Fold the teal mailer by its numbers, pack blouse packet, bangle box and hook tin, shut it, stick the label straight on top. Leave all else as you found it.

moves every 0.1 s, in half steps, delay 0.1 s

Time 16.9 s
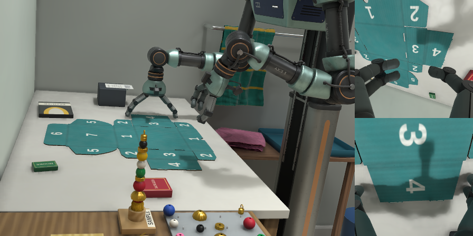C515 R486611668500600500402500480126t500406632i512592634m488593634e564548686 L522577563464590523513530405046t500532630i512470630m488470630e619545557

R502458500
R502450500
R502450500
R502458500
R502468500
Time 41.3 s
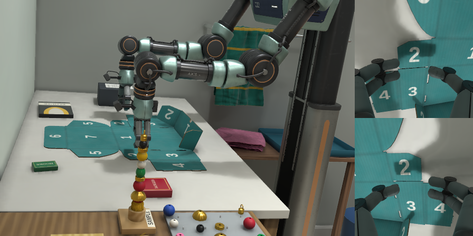C515 R462601647504598483478518596046t500468630i512531631m488531630e537539676 L482601561496599517477483596046t500532630i512469631m488469631e562539568

hold
R500500500
R500498500 L500498500
hold
L502496500
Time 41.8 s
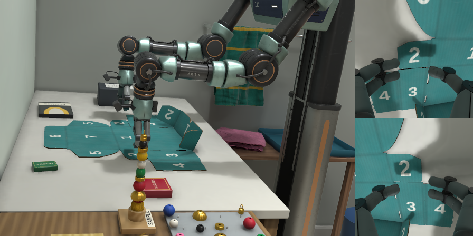C515 R461601646504598483478518596046t500468630i512531631m488531630e537539676 L481602561496599517478483596046t500532630i512469631m488469631e562538568

hold
hold
R498512496 L504512496
R497526492500498500500 L505526492500498500500
R495536487500496500500 L507538491500496500500
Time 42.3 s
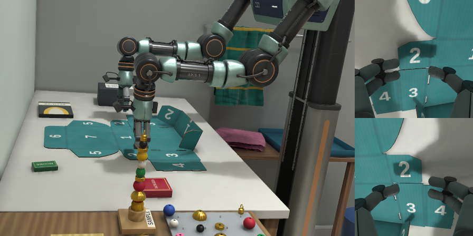C515 R461603646504598483478518596046t500468630i512531631m488531630e536539676 L482603561496599517477483596046t500532630i512469631m488469631e562538567

R495542487500494500500 L505542490500494502500
R497534492 L505534494
R500520496 L502520498
R502508496 L501508506
R505500492 L501500512
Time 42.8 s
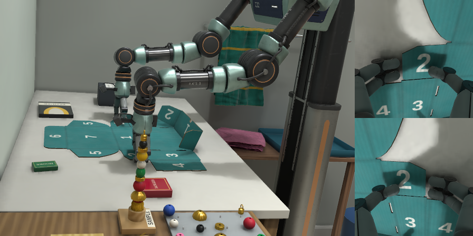C515 R460612643505598483475518595046t500468630i512531630m488531630e532536674 L482612559495599516475483595046t500532630i512469631m488469631e562538566

R507500489 L501500514
R505498486 L499498512
R505490490 L499490510
R505480492 L499480510
R505472492i500498500m500498500 L499472510
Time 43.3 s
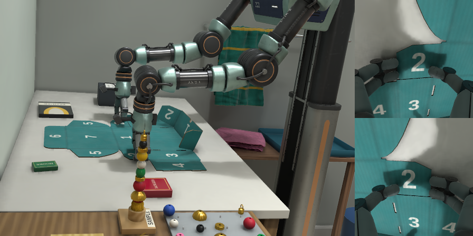C515 R461611641505599483475517595048t500468630i512533631m488533631e533536672 L482611561495599516475483595048t500532630i512467631m488467631e561538567

R505468490i500497500m500497500 L499468512i500503499
R505466486 L499466514m500503499
R508464483i500495499m500495499 L498464518i500504499m500504499
R508464477 L496464524i500505499
R508466477498500500500m500494499 L496466524504500500500i500505498m500505498
